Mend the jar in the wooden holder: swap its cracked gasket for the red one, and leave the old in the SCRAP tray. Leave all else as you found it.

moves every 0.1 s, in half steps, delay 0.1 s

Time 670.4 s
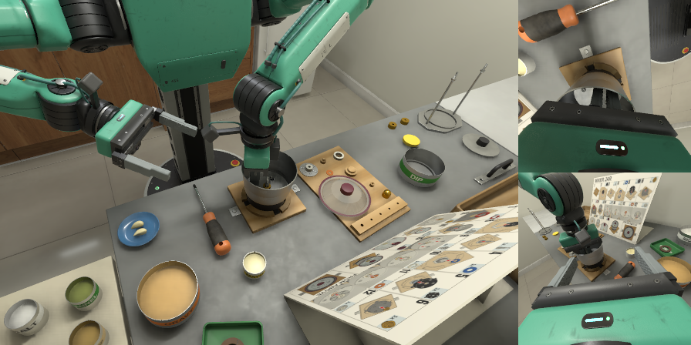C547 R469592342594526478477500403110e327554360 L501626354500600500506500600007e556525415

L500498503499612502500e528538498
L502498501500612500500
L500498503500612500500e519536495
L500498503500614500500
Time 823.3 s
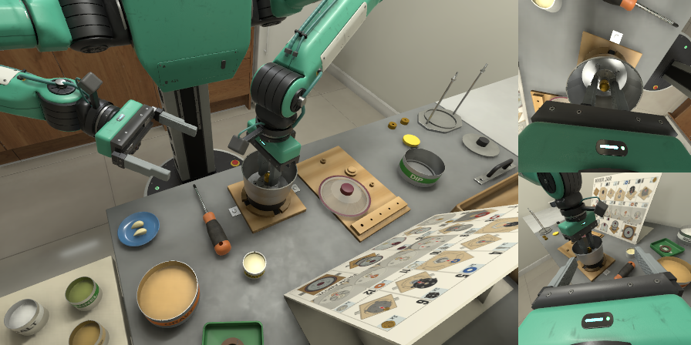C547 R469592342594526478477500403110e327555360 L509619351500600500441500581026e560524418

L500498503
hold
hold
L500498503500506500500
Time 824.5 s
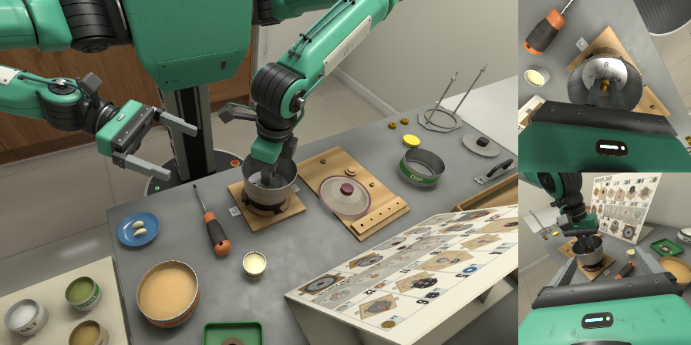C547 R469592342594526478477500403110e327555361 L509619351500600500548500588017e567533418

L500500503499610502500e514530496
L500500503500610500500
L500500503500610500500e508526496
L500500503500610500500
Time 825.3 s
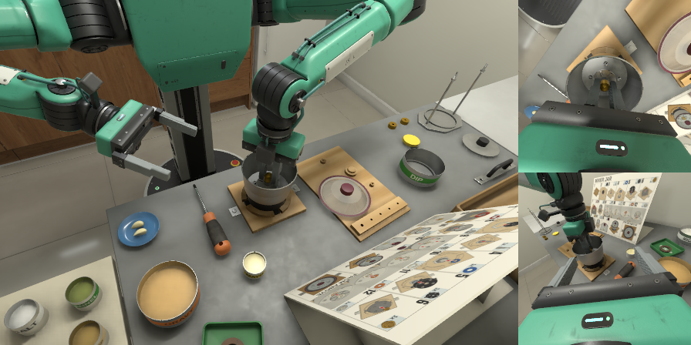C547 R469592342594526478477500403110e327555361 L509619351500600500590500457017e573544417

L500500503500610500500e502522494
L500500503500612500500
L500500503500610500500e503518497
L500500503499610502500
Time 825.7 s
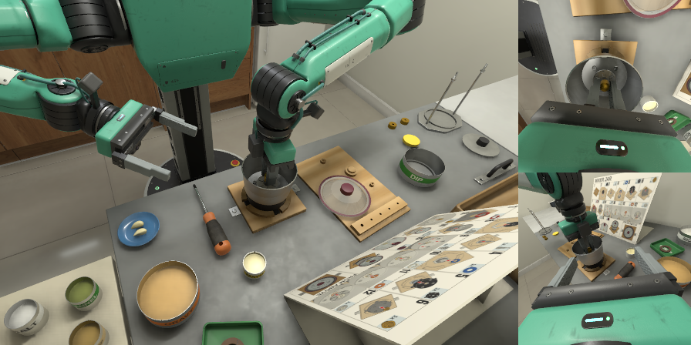C547 R469592342594526478477500403110e327555361 L509619351500600500522500402017e574549417

L500500503499610502500e504518498
L500498503500610500500
L500498503500612500500e501518496
L500498503500612500500
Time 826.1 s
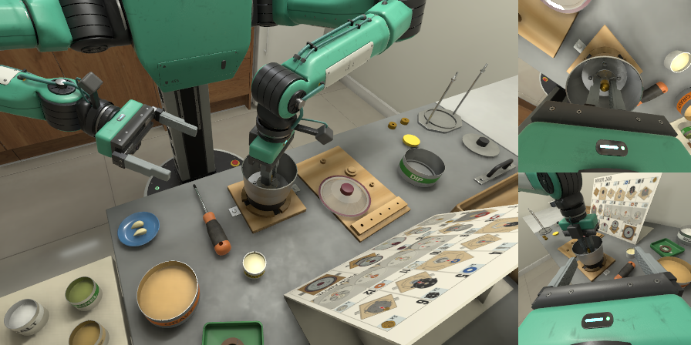C547 R469592342594526478477500403110e327555361 L509619351500600500445500417017e575552417

L500498503500610500500e503512500
L500498503500610500500
L500498503500610500500e503512500
L500498503500602500500
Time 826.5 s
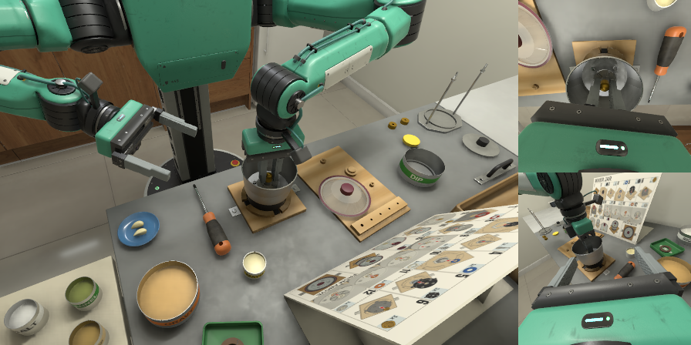C547 R469592342594526478477500403110e327555361 L509619351500600500401501483017e575555416

L500498503500566500500
hold
hold
hold
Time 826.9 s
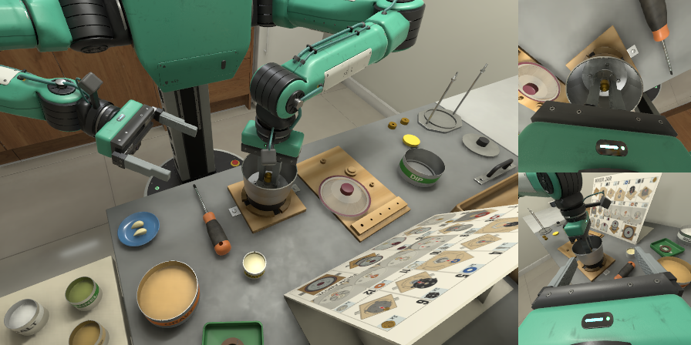C547 R469592342594526478477500403110e327555361 L508619351501600500405501532017e575557416

L503498503499500502510
L503498503499500502509
L500498503500500500500
hold
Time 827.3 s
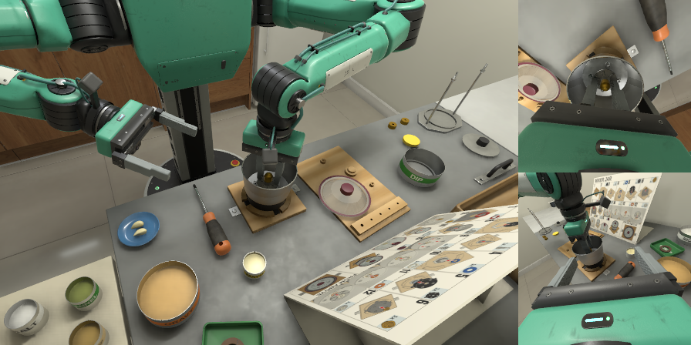C547 R469592342594526478477500403110e327555361 L509619351500600500405500532026e576557416

L500500503500476500500
L500500503500432500500e499488502
L502498504500402500500
L500496503500392500500
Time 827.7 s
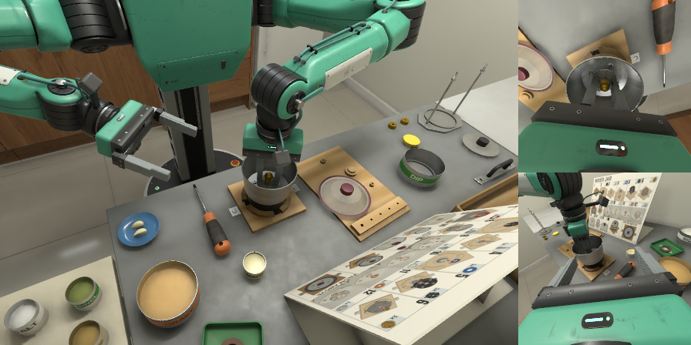C547 R469592342594526478477500403110e327555361 L509619351500600500400500500026e575556416

L500498503500390500500e496488499
L502498501500390500500
L502498501500390500500e496488499
L500498503500390500500
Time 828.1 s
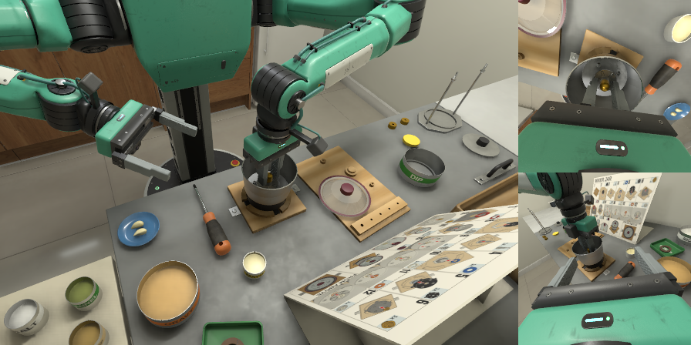C547 R469592342594526478477500403110e327555361 L509619351500600500430500429026e575553417

L500498503500390500500e494482500
L500498503500390500500
L500498503500388500500
L500498503500390500500e494482500
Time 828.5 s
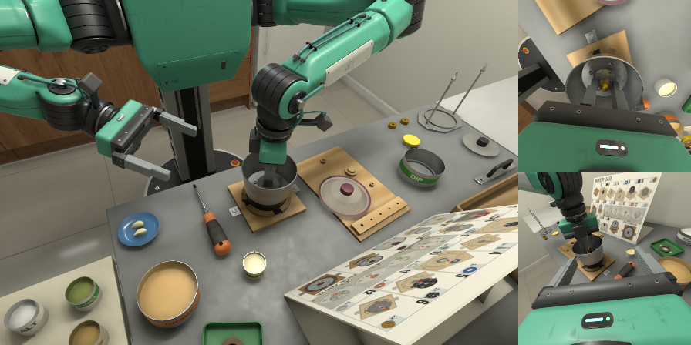C547 R469592342594526478477500403110e327555361 L509619351500600501493501400026e574550417

L500498503500390500500
L500498503500390500500
L500498503500390500500e493482499
L502498501500390500500
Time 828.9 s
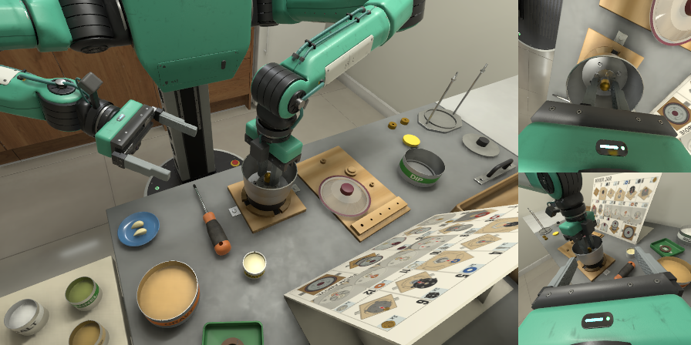C547 R469592342594526478477500403110e327555361 L508619351500600500567500426026e573547417

L502498501500390500500e490478499
L500498503500390500500
L500496503500390500500e489476501
L500498503500390500500
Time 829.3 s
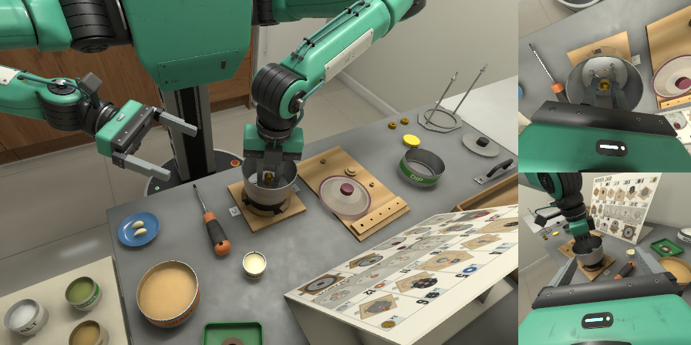C547 R469592342594526478477500403110e327555361 L509619351500600500600500508026e571542417

L500498503500388500500e487476500
L500498503499390502500
L502498504500390500500e483472501
L502498504500390500500
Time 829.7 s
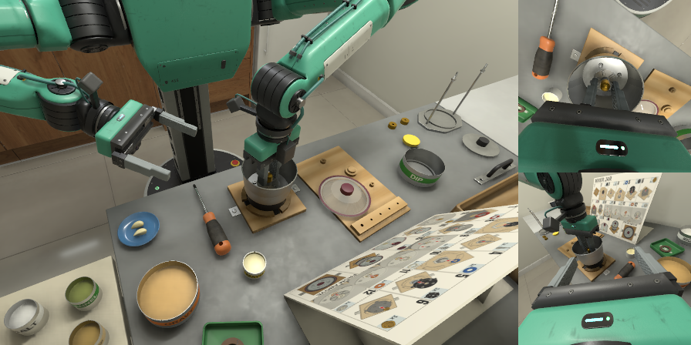C547 R469592342594526478477500403110e327555360 L508619351500600500563500578026e569536418

L499496502500390500500e480472499
L499498502500390500500
L502498501500390500500e477470499
L503498503500390500500
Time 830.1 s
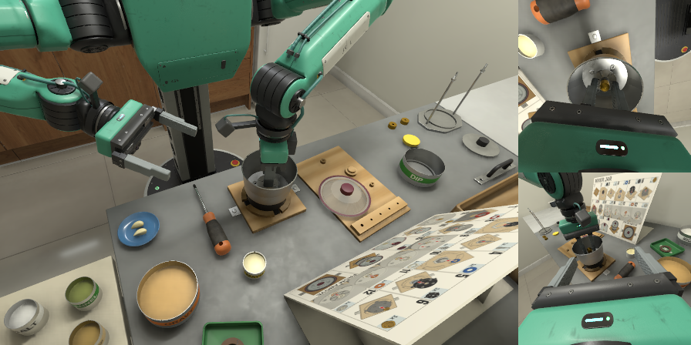C547 R469592342594526478477500403110e327555361 L508619351500600500487500599026e565530418

L500498503500414500500
L500498503500456500500
hold
hold
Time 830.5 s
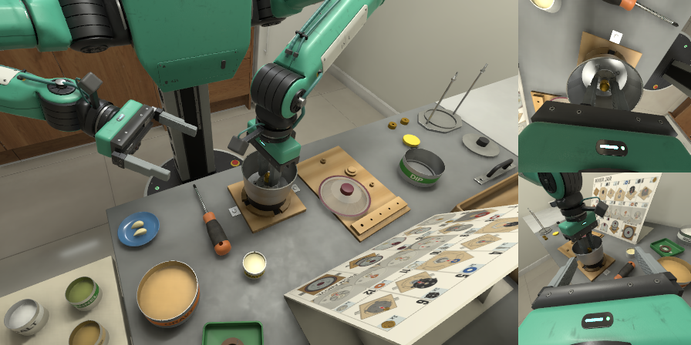C547 R469592342594526478477500403110e327555361 L509619351500600501442500581026e561525418

L500498503497500500474
hold
hold
hold
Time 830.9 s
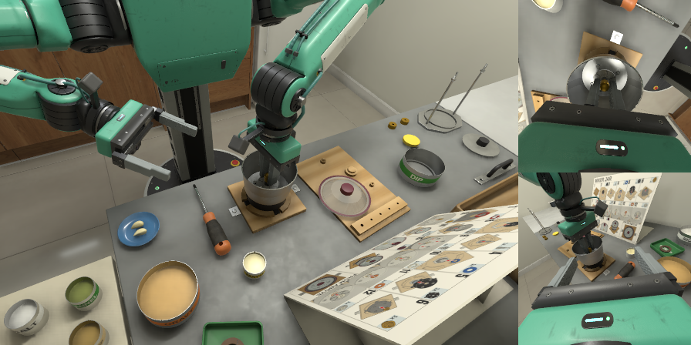C547 R469592342594526478477500403110e327555360 L509619351500600499441500581018e561525418

L500498503500508500500
L500498503500546500500e507514495
L500498503500586500500
L500498503500606500500e522536495
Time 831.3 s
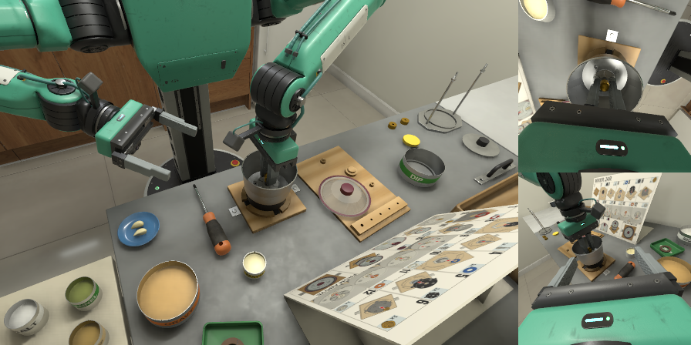C547 R469592342594526478477500403110e327555360 L508619351500600500461500592018e562526418

L503498503500610500500
L502498501500610500500e519536495
L502498501500610500500
L500500503500610500500e514528496
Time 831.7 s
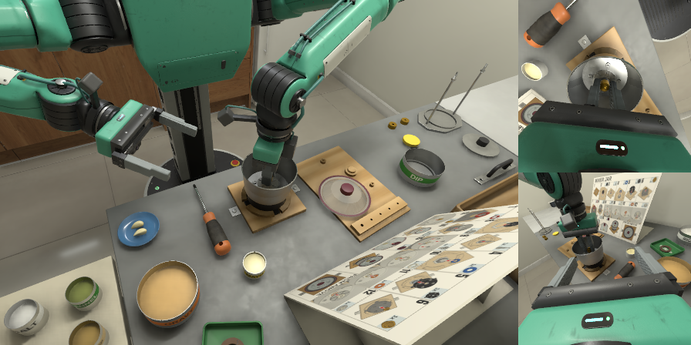C547 R469592342594526478477500403110e327555361 L509619351500600500539500592018e567533418

L500500503500610500500
L500500503500610500500e511528496
L502498501499610502500
L502498501499610502500e511526499
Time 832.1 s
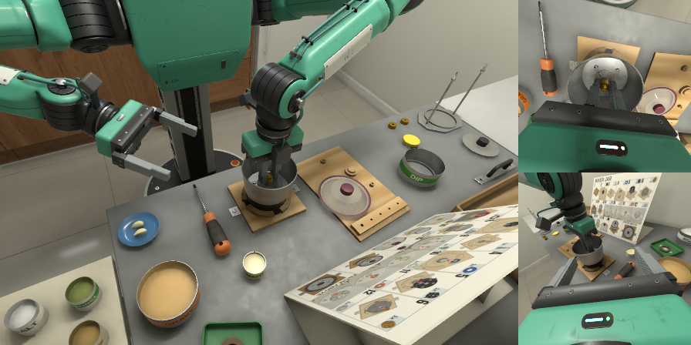C547 R469592342594526478477500403110e327555360 L508619351500600501594500535018e570539417

L502500501497610500500
L500500503498610499500e507524495
L500498503498610499500
L500498503500610500500e505522497
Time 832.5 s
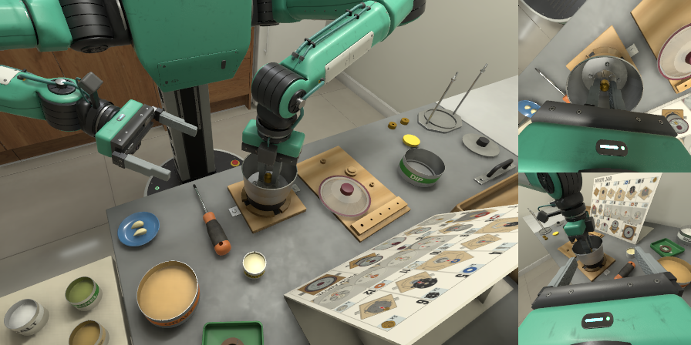C547 R469592342594526478477500403110e327555361 L509619351500600500594500466018e572544417

L500498503500610500500
L500498503500610500500e504518498
L500498503500610500500
L500498503500610500500e506518500
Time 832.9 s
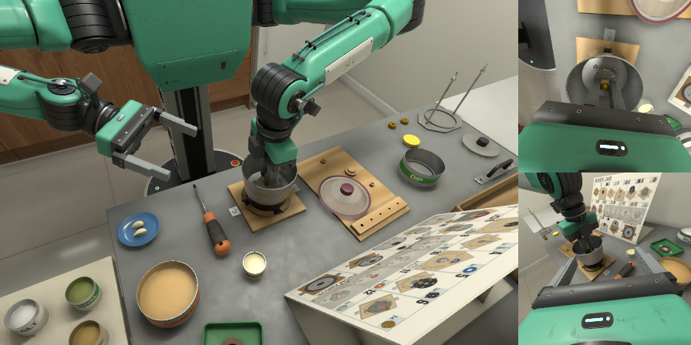C547 R469592342594526478477500403110e327555361 L509619351500600500532500405018e573548417

L502500501499610502500
L500500503499612502500e504518498
L500498503500612500500
L500498503500610500500e501518496
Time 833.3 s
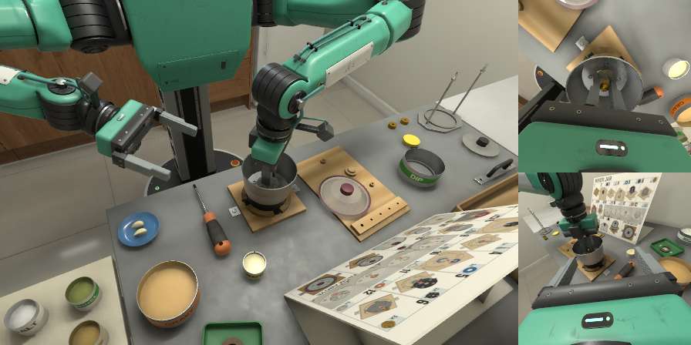C547 R469592342594526478477500403110e327555361 L509619351500600500453500412018e575552417

L500498503500610500500
L500498503499610502500e503512500
L500498503499610502500
L500498503500610500500
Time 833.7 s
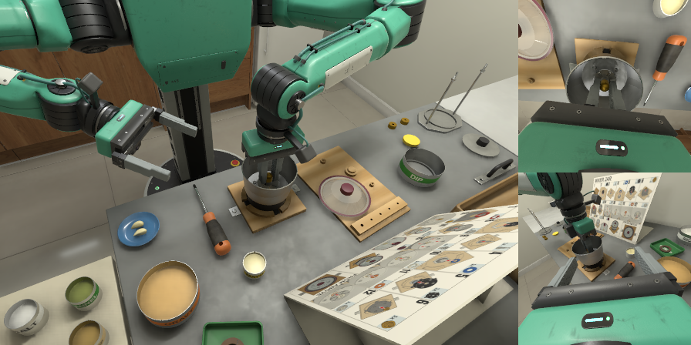C547 R469592342594526478477500403110e327555361 L509619351500600500404500473018e575555416

L500498503500604500500e501512498
L500498503500566500500
hold
hold
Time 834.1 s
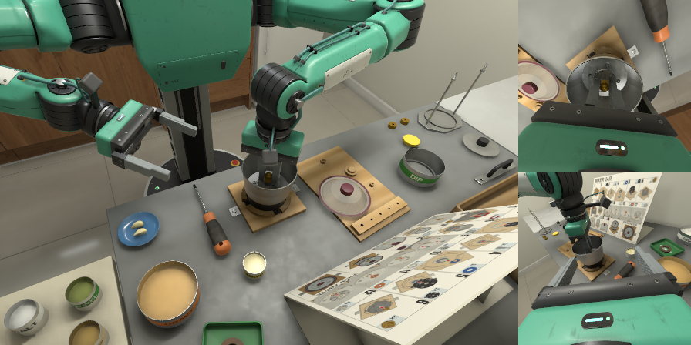C547 R469592342594526478477500403110e327555361 L509619351501600500405501531018e575557416

L500498503499500502500
hold
hold
L500498503500500500510
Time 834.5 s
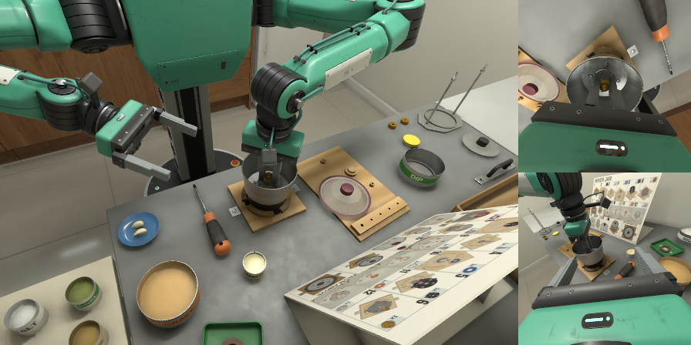C547 R469592342594526478477500403110e327555361 L509619351500600500405500531018e576557416

L500498503500500500508
hold
hold
L503498503500492500500
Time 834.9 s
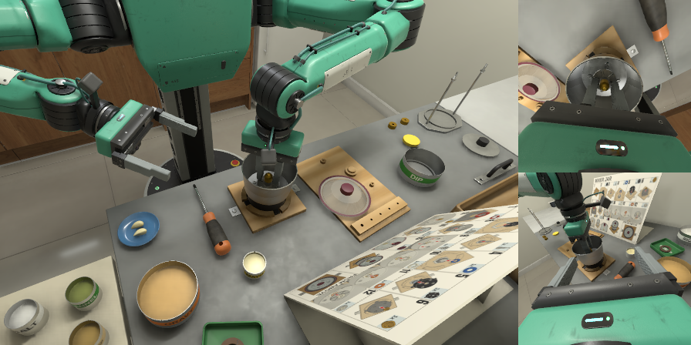C547 R469592342594526478477500403110e327555361 L508619351501600500405501531026e575557416

L502498501500456500500
L500498503500416500500e497494497
L500498503500394500500
L500498503500390500500e497488500
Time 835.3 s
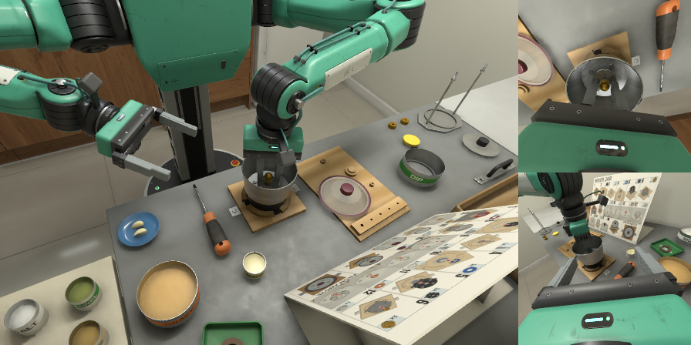C547 R469592342594526478477500403110e327555360 L509619351500600500400500491026e575556416

L500500503500390500500
L500498503500390500500e497482503
L500498503500390500500
L500498503498388499500
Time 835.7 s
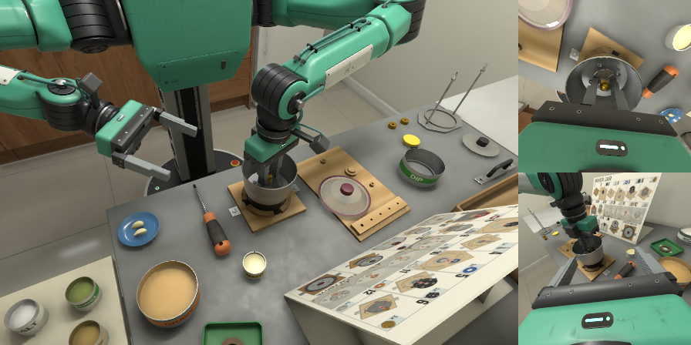C547 R469592342594526478477500403110e327555361 L509619351500600501438501422026e575553416

L500498503498388499500e496488499
L500498503500390500500e494482500
L500498503500390500500
L502498501500390500500e494482500
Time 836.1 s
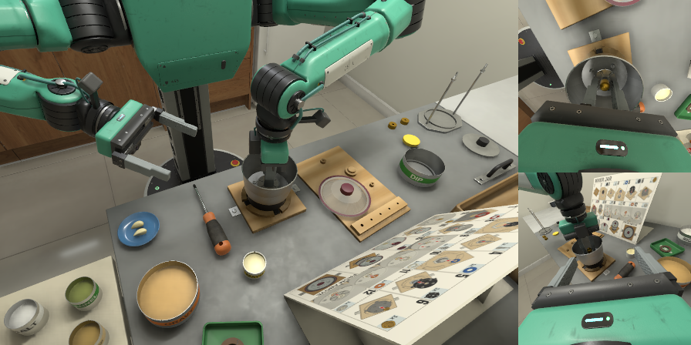C547 R469592342594526478477500403110e327555361 L508619351500600500504500400026e574550417

L503498503500390500500
L502498501500390500500e494482500
L500498503499390502500
L500498503500390500500e492480501
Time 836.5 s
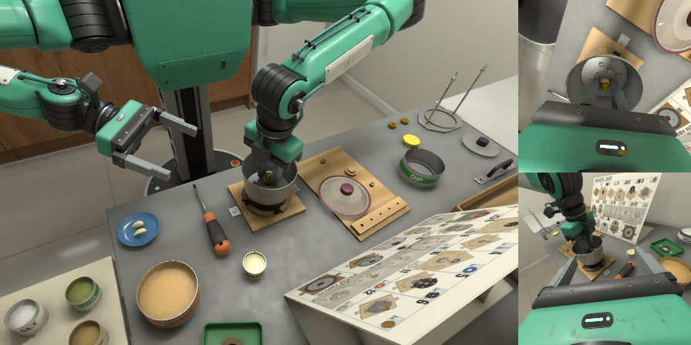C547 R469592342594526478477500403110e327555360 L509619351500600500581500442026e573546417

L500498503500390500500
L500496503500390500500e490480499
L500498503500390500500
L500498503500390500500e487474500
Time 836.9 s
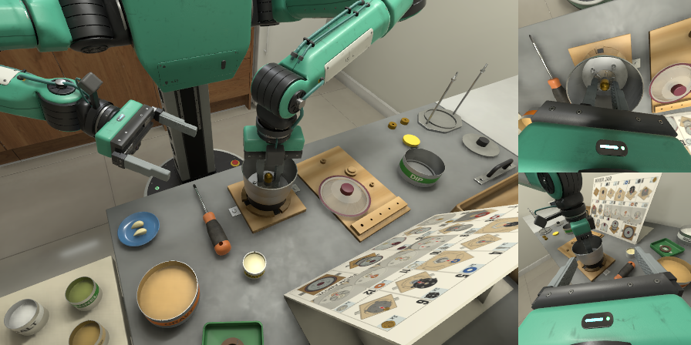C547 R469592342594526478477500403110e327555361 L509619351500600500598500518026e571542417

L500498503500390500500
L500496503499390502500e486474501
L500498503499390502500
L502498501500390500500e482472500
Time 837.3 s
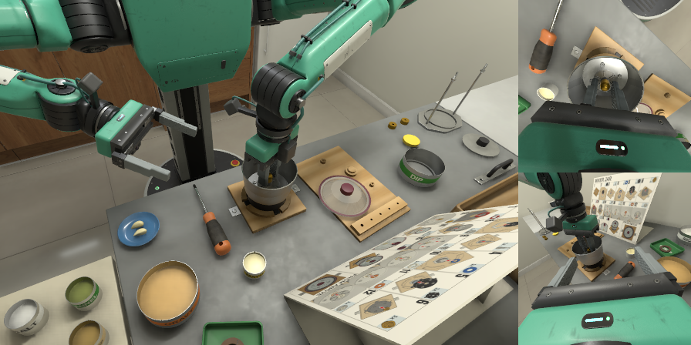C547 R469592342594526478477500403110e327555361 L509619351500600500555500584026e569536418

L500498503500390500500
L500498503500388500500
L500498503500390500500e477470499
L500498503500398500500
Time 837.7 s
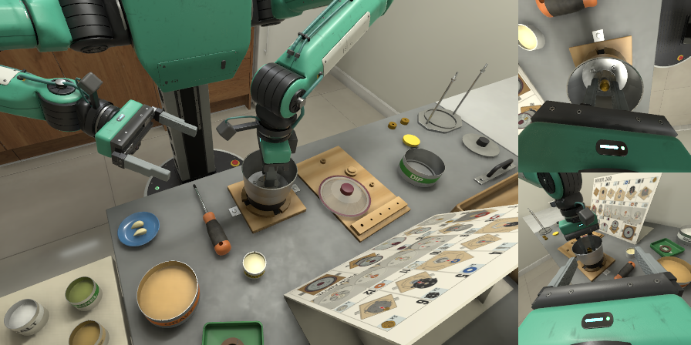C547 R469592342594526478477500403110e327555361 L508619351500600500477500597026e565530418

L500498503500434500500
hold
hold
hold
